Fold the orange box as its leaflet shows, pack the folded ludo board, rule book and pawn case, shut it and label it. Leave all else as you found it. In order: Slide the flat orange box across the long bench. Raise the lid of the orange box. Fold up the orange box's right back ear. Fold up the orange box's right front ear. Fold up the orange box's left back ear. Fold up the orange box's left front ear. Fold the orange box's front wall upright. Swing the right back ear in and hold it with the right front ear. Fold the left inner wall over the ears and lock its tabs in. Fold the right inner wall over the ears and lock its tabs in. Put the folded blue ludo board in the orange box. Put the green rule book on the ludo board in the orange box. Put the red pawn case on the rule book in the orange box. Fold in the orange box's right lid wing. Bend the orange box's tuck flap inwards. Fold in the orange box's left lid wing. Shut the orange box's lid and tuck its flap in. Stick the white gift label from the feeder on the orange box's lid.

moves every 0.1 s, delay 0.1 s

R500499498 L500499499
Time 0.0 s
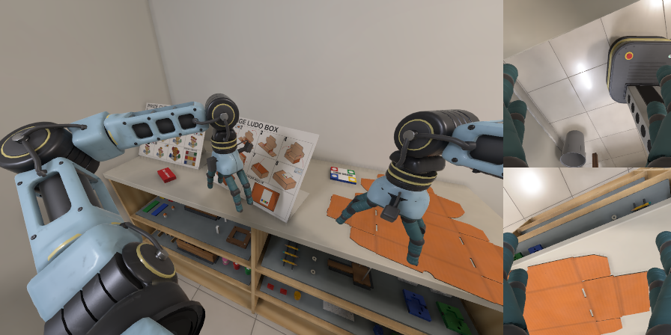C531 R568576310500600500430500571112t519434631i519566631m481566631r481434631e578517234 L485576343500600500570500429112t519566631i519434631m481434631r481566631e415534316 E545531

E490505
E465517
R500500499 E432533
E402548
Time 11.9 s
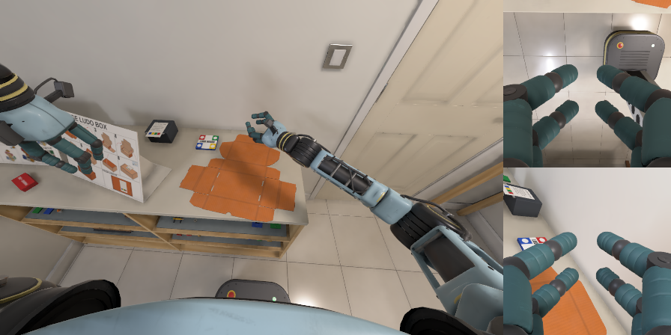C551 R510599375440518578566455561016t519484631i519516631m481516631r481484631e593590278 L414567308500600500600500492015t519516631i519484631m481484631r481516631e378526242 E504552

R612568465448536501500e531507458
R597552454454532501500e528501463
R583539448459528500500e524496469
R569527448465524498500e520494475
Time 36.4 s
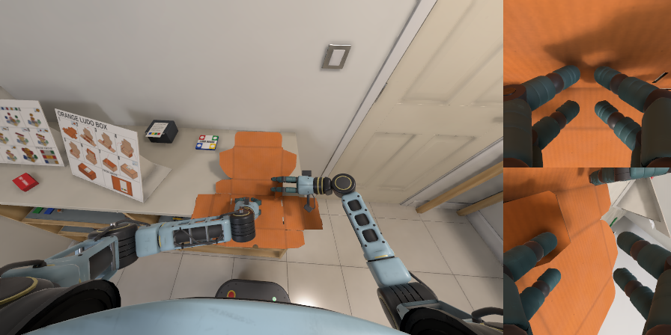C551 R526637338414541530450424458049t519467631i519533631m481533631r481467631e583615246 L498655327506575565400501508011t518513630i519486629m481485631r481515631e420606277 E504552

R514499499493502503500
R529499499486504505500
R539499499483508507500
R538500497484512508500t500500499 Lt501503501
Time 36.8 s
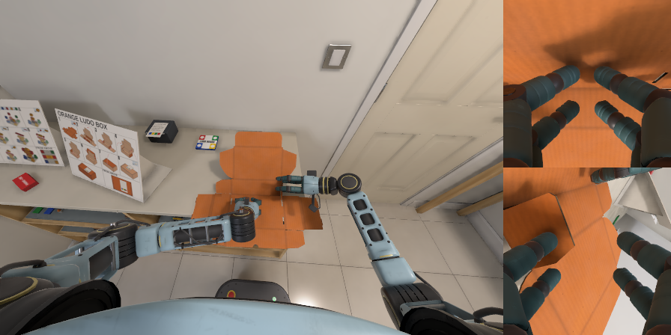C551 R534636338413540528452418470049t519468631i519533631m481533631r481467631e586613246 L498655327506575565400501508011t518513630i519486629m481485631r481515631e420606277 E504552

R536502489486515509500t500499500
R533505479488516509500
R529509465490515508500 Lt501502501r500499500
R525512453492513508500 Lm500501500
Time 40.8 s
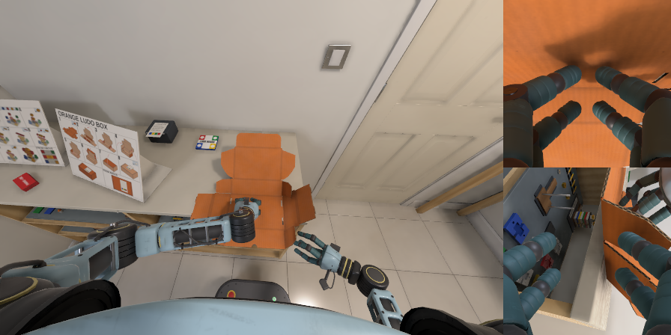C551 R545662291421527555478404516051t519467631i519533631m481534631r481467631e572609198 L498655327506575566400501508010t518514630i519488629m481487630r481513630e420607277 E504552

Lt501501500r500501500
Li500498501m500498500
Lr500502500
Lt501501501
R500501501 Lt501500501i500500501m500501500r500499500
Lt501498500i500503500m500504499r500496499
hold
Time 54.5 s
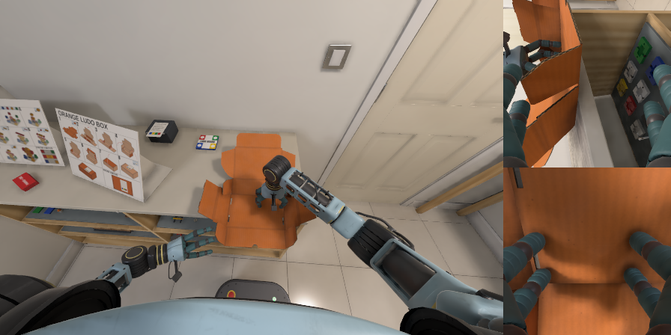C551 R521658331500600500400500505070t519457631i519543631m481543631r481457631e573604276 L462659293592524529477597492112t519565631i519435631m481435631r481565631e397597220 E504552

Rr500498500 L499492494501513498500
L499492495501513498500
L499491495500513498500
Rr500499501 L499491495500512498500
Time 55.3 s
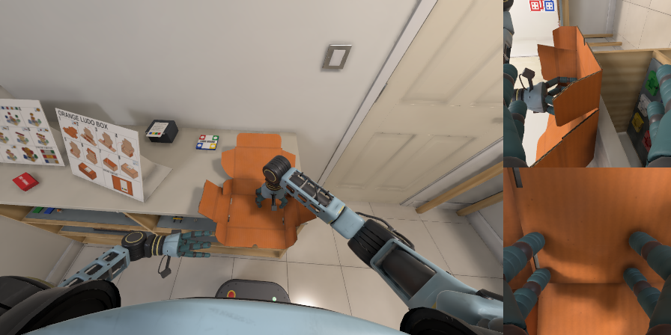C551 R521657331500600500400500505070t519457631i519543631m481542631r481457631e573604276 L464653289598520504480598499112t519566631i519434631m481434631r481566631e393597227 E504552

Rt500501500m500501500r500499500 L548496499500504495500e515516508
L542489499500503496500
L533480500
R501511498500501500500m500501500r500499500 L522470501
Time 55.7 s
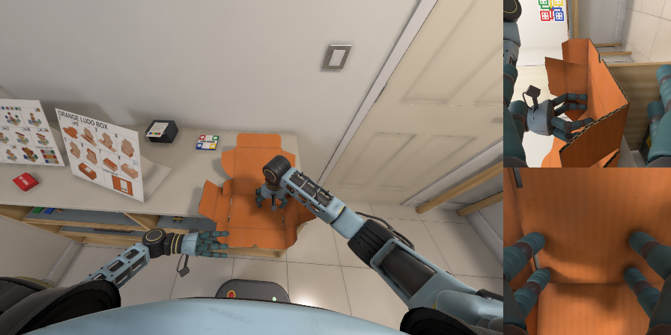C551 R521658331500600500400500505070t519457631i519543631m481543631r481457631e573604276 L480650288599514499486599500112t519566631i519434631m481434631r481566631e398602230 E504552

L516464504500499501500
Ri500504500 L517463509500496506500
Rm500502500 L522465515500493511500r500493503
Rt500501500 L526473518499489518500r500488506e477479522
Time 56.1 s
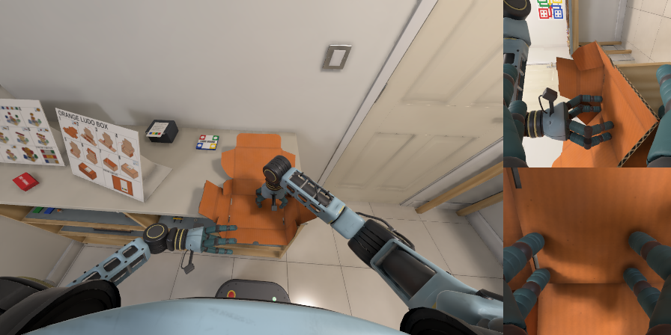C551 R521658331500600500400500505070t518456631i519542631m481542631r481456631e574604276 L486639290598521503479598498112t519566631i519434631m481434631r481577626e393598231 E504552

L526482519498485522500r500485507
Rr500501500 L522490518496482523500r500483508
Ri500505500 L517494517496480520500r500485506
Ri500505501 L513498517495477519500r500489504
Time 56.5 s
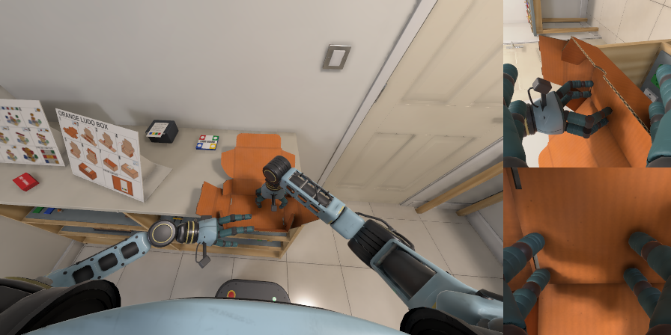C551 R521658331500600500400500506070t518457631i519543631m481543631r481457631e573604276 L493635295586547519455588487112t519566631i519434631m481434631r481565632e387592241 E504552

R501510499i500505501m500502501 L510501517494475520500
L506504519492473521500
L504506520491473521500r500494502
L501508520489473519500
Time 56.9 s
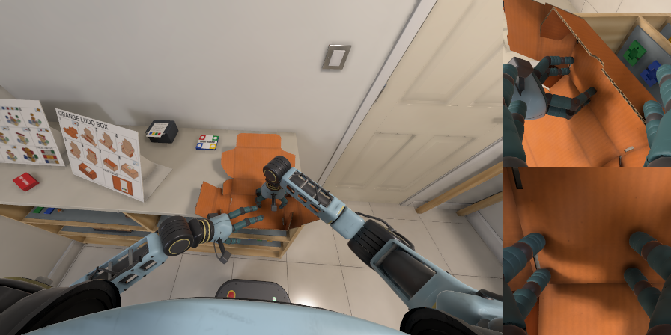C551 R521658331500600500400500506070t519458631i519543631m481543631r481457631e573604276 L496636301565567536443575465112t519566631i519434631m481434631r481563633e401606234 E504552

Rt500500501 L498509520486473518500r500496501
L496510519485474517500r500497501
L495511519484474516500r500498501
Ri500502500m500501500 L495511519483474515500r500499500
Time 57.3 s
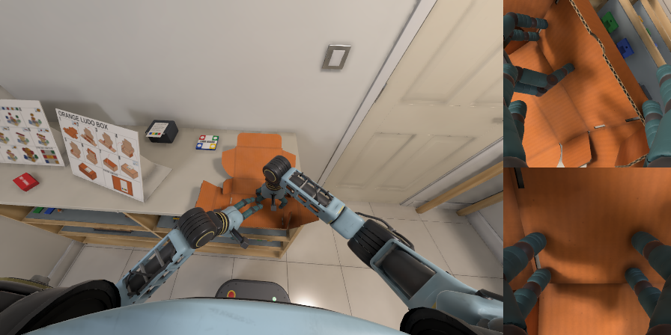C551 R521658331500600500400500507071t519458631i519545631m481544631r481457631e573604276 L495640308539583540446556437112t519566631i519434631m481434631r481563633e420616236 E504552

Rt500499500m500499500 L495512518483475515500r500499500
Rt500498500i500501500 L495513516481476513500r500499500
L493514514479477512500
L492515513477477510500r500497501
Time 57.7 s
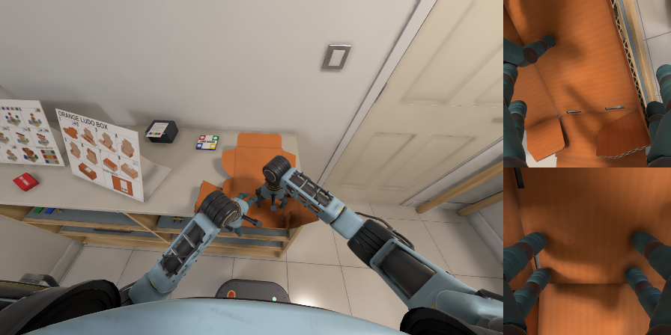C551 R520658331500600500400500507071t519458631i519545631m481544631r481457631e573604276 L492644313515595529463533413112t519566631i519434631m481434631r481567631e436620245 E504552

Ri500500501 L491515511476478508500
Rt500498501 L492516510475480507500
L495515510476484505500e508492543
Ri500499501m500499500r500501500 L495517508477487505500r500493503e486488552
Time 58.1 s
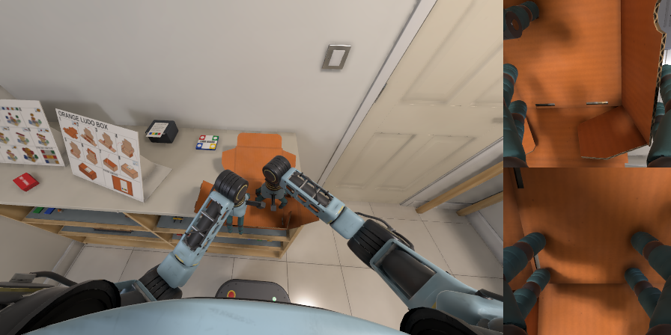C551 R520658331500600500400500507071t519458631i519545631m481544631r481457631e573604276 L490648316502600504485504401112t519567631i519434631m481434631r481569629e447619256 E504552

L494519507479490504500r500492503e483488545
Rt500497500 L494521503483493502500r500492504e491491527
Ri500499500 L497522500t499497501r500492503
L499519498
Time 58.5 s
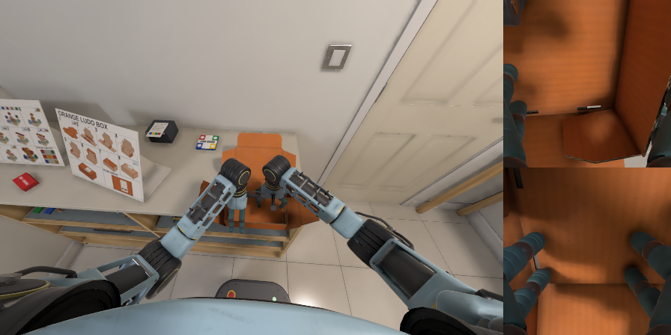C551 R520658331500600500400500506071t519457631i519544631m481543631r481457631e573604276 L489654317499599484494484401112t519568631i519434631m481434631r481565631e443615267 E504552

Rt499498500 Lt499497501
Lt500497501
Lr500498501
Ri500498501 Li500501500r500499501
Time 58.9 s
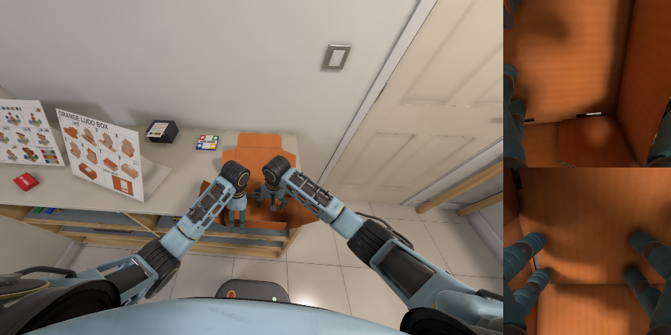C551 R520658331500600500400500507071t518457631i519544631m481543631r481457631e573604276 L489656317500599485495485401112t518565631i519433631m481434631r481564632e443616267 E504552

Lr500500501
R502506498t500506500i500492500m500492500r500508500
R505488498t500512500i500487500m500487500r500512500 Lm500501501r500499501
R507467498t500512500r500512500 Lt501499500
R509448500t500511500i500488500m500489500r500511500 Lr500497501
R514442500t500506499i500491499m500491499r500510499 Lt501500500
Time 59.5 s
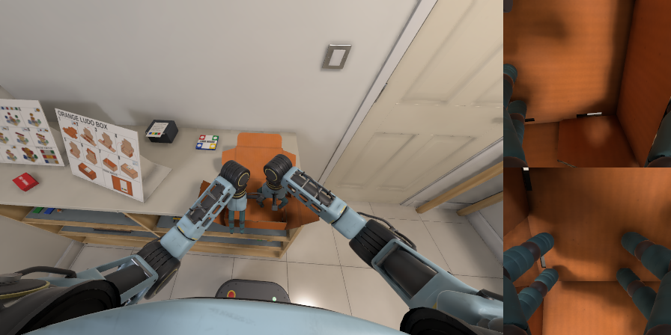C551 R522651330500600500400500506049t518468631i519533631m481532631r481467631e575603276 L489655317499599485495485401112t519565631i519434631m481434631r481567631e442616266 E504552

R526448501t500516496i500476494m500476494r500524494e527480511 L499507498497501500500
R536461503499501500500t500504499i500493499m500494499r500506499e538474509 Li500501501
R536486505t500497501i500504501m500504501r500495501e535479503 Lt499500500
R528508506i500510503
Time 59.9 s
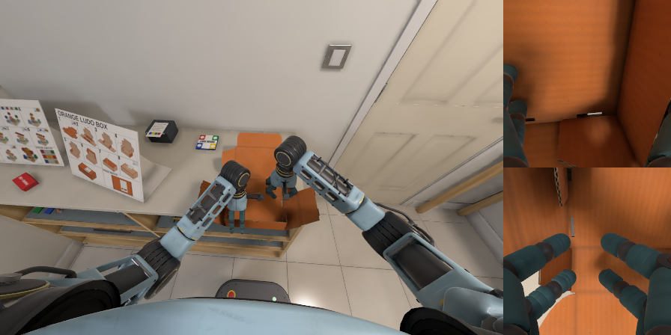C551 R531635331500600501400500507024t518478629i519518629m481518629r481482629e586596279 L489655317499599485495485401112t519566631i519434631m481434631r481566631e442616267 E504552

R517525506r500493502
R509530505500501500500 Li500501500
R504523504i500501500
hold
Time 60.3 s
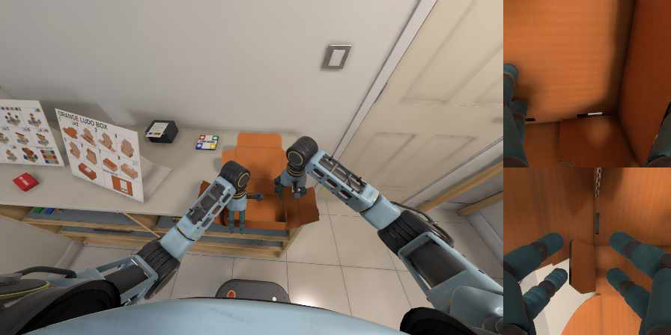C551 R537643333500600500400500508038t518473631i519527631m481526631r481473631e588596277 L489656317499599486495486401112t518566631i519434631m481434631r481566631e442616266 E504552

R500504500 Lm500499500
Lt500499501
Lm500499499
Rm500499500
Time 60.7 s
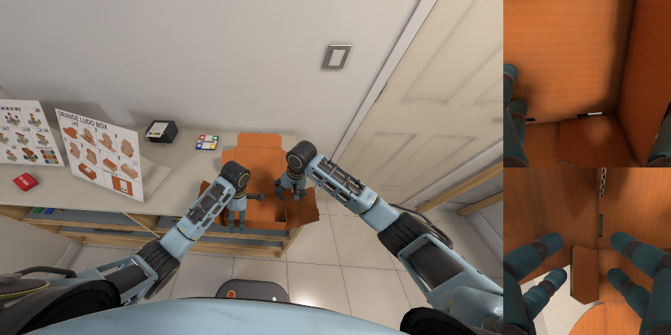C551 R537645333500600500400500508038t518473631i519527631m481527631r481473631e588597277 L489656317499599486495486401112t518567631i519434631m481434631r481566631e442616267 E504552

Rm500495502r500506501
Rm500486497r500514497
Rm500486496
Rm500487496r500513496
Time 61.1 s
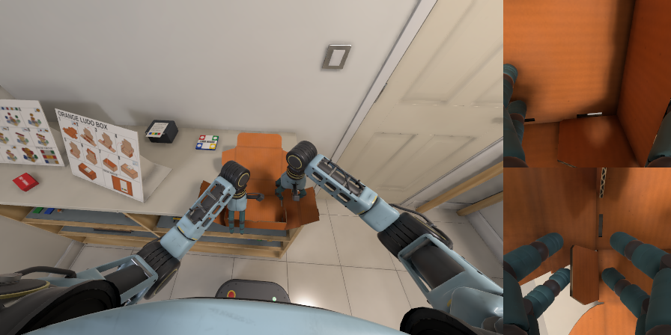C551 R537645333500600500400500508038t518473631i519527631m481516629r481483630e588597277 L489656317499599485495485401112t518567631i519434631m481434631r481566631e442616267 E504552

Rm500487495r500513495 Lr500498500
Rm500488494r500513494 Lt501497501
Rm500488494r500512494
Rm500488494r500512494 Li500501501
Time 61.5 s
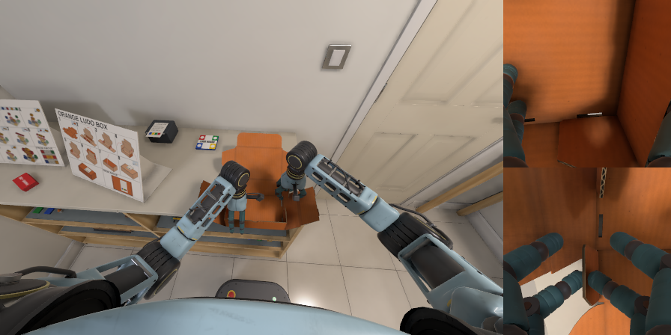C551 R537645333500600500400500508038t518473631i519527631m481507626r481492626e588597276 L489656317500599486495486401112t519566631i519434631m481434631r481564631e442616266 E504552

Rm500488493 Lt500498501
Lm500500501r500500501
Rr500512494
Lr500501501
Rm500489494 Lt499498501
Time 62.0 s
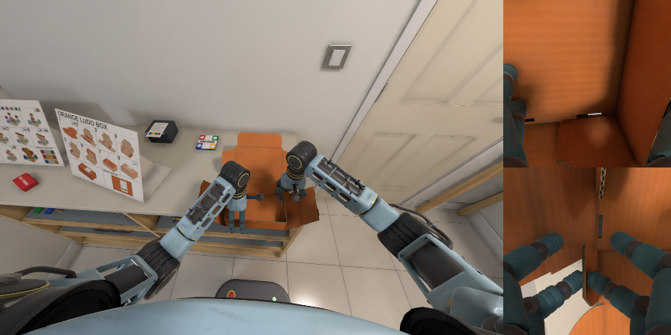C551 R537645333500600500400500508038t518473631i519527631m481507626r481492626e588597276 L489656317499599486495486401112t519566631i519433631m481433631r481568631e442616266 E504552

Li500502501r500499500
hold
Lm500501500r500497501
R500499500
hold
Lt500499500i500503500
hold
Lm500501500
Lr500498501
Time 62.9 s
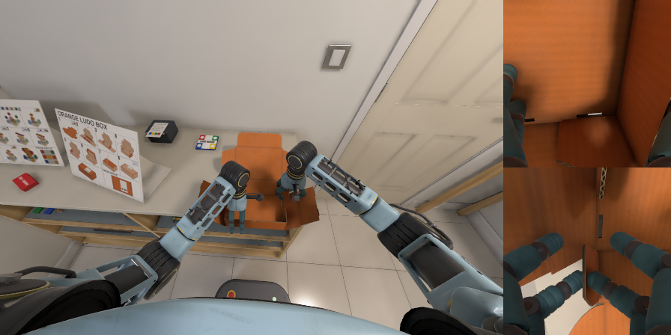C551 R537645333500600500400500508038t518473631i519527631m481507626r481492627e588597276 L489656317499599486495486401112t518566631i519434631m481434631r481567631e442616266 E504552

hold
R498499498 Lt501499501r500497501
R493501490 Li500502502
R487503482 Lt501499501
R485508476 Li500503502
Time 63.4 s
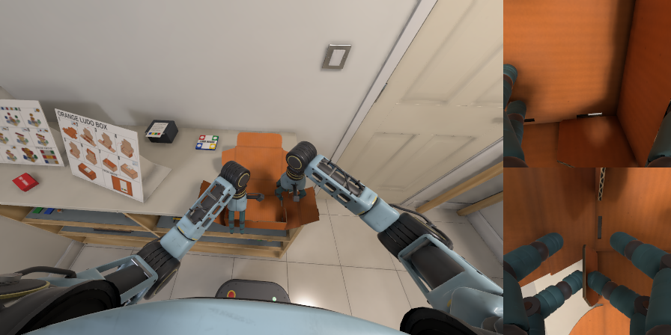C551 R536645332500600500400500508038t518473631i519527631m481507626r481492627e588597276 L489656317499599486495485401112t519566631i519434631m481434631r481566631e442616266 E504552

R487512475
R490516477
R493516481 Lt499498501i500503501m500502501
R495512487 Lr500499500
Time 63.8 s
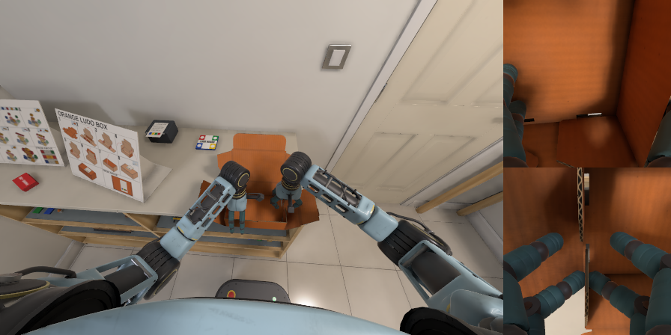C551 R532649323500600500400500508038t518473631i519527631m481507626r481492626e588601272 L489656317500599486495486401112t519567631i519434631m481434631r481565631e442616266 E504552

hold
Lt500497501
hold
hold
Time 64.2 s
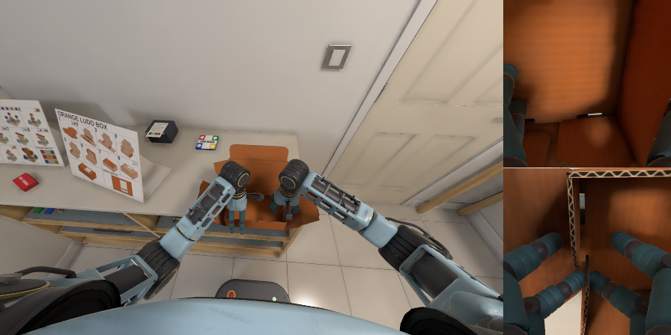C551 R531651321500600500400500508038t518473631i519527631m481507626r481492626e588601271 L489656317500599486495486401112t518566631i519434631m481434631r481565631e442616266 E504552

Rt500509500i500492500 Lt500497501m500501501
Rt500514500i500487497 Lr500501500
Rt500516498i500486497
Rt500517496i500487496
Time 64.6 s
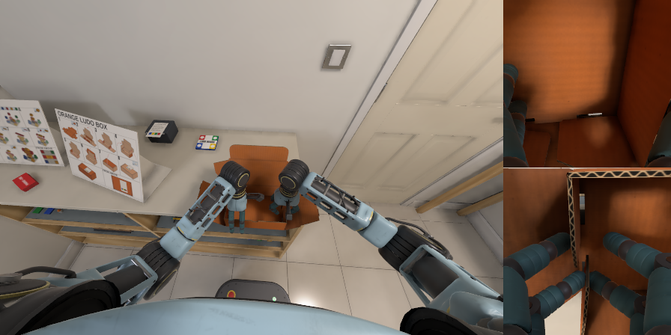C551 R531651321500600500400500508016t518485631i519516629m481507626r481492626e588601271 L489656317500599486495486401112t519565631i519434631m481434631r481566631e442616266 E504552

Rt500518494i500487495
Rt500518492i500487494
Rt501518491i500488494 Lt500499501r500499501
Rt501518489
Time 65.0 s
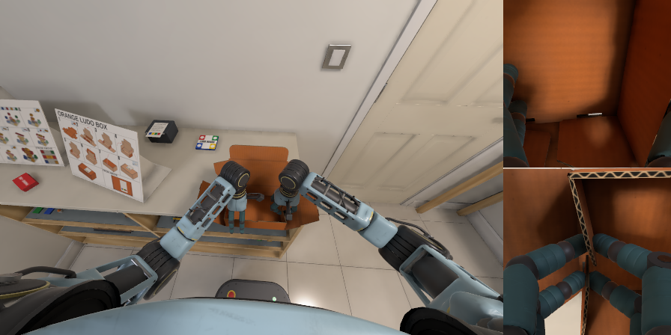C551 R531651321500600500400500508000t518497627i519511628m481507626r481492626e588601271 L489656317499599486494486401112t519566631i519434631m481434631r481567631e442616266 E504552

Lt500499501
Rt500508497
Rt499512493 Lt500498501r500498501
Rt499517490
Rt499519487 Lt500497501r500497501
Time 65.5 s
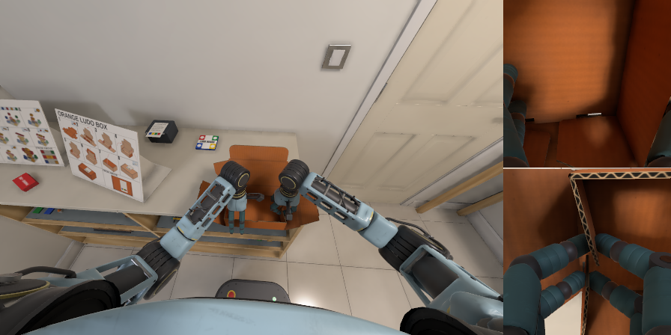C551 R531651321500600500400500508000t518499627i519513628m481507626r481492626e588601271 L488656317499599486494486401112t519567631i519434631m481434631r481567631e442616266 E504552

Rt500520485
Lt500497501
Lt500497500
hold
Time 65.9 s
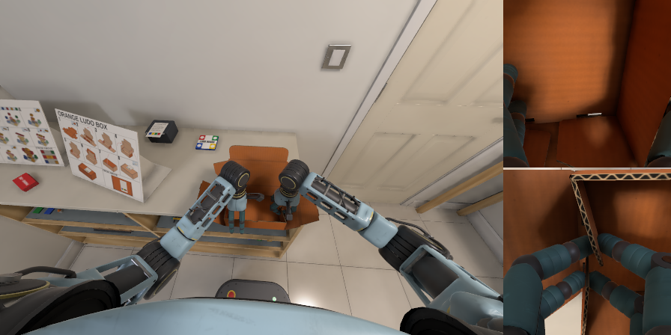C551 R531651321500600500400500508000t518501626i519515628m481507626r481492626e588601271 L488656317499599486495486401112t519565631i519434631m481434631r481566631e442616266 E504552

R499501500 Lt500501500i500513500m500512500r500499500
R499504500 Li500512500r500500499
R499506500 L498498495i500512500m500512500
L498482491i500514501m500513501r500500501e480493516
L498464489i500513500m500513500e461481535
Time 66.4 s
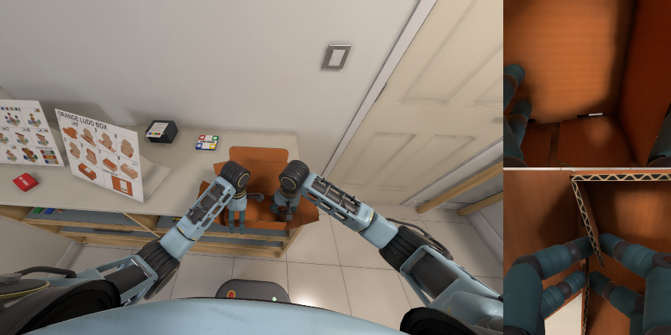C551 R531652320500600500400500508000t518503625i519516628m481506625r481492626e588601270 L488655316499599485494485401106t519567631i519444631m481444631r481566630e440615267 E504552

R499504501 L497450489i500512500m500512500e451469549
L488447493499502499500i500512500m500512500e450462546
L476449499501505496500i500512500m500512500e448459535
L464454504503509493500t500499500i500501500m500502500r500498500e441457522
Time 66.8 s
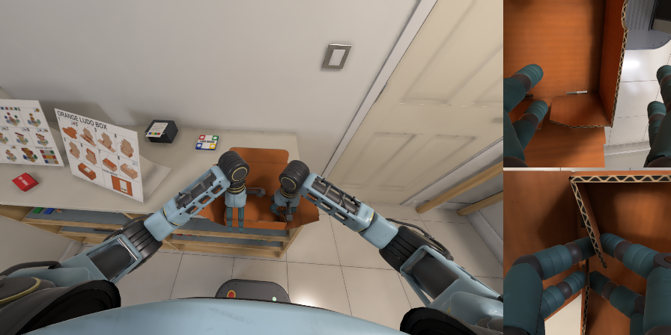C551 R531652320500600500400500508000t518503624i519516628m481506625r481492626e588601270 L487639314500599486493486401091t519566631i519459631m481458631r481567631e424604282 E504552

L455458508505513490500t500488503i500513499m500513499r500481504e434453510
L450464510508517488500t500495500i500505500m500505500r500495500e431454494
L448469511511520485500t500490499m500505500r500492499e431458476
L449477510513523483500t500493498r500495497
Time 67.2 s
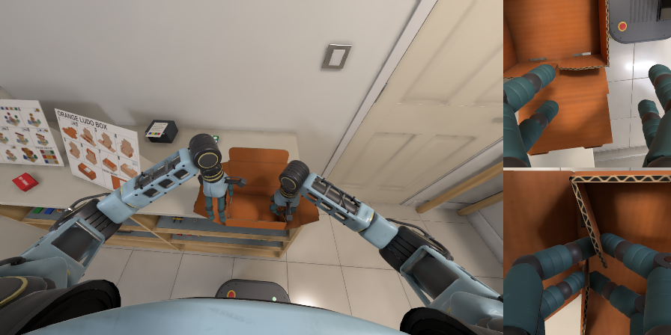C551 R531652320500600500400500508000t518503624i519516628m481506625r481492626e588601270 L473625317510599495476497403075t519559632i519468631m481467631r481557633e401589282 E504552

L452486509515525482500t500491499r500493498
L457495509516525482500t500489500r500491499e451466447
L462502508516525481500t500488500r500489500
L466508508517525481500t500488500r500488500
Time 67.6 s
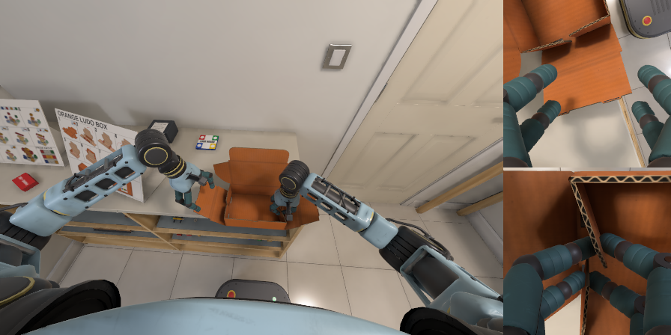C551 R531652320500600500400500508000t518503624i519516628m481506625r481492626e589601270 L457620321532595506452521415063t519546631i519467631m481467631r481549631e382576265 E504552

L470512508517525481500t500489500r500488500
L474517508518525482500t500495500r500490500
L477520508518525482500t500496500r500495500
L479524508518525481500t500496499i500505499m500505499r500495499
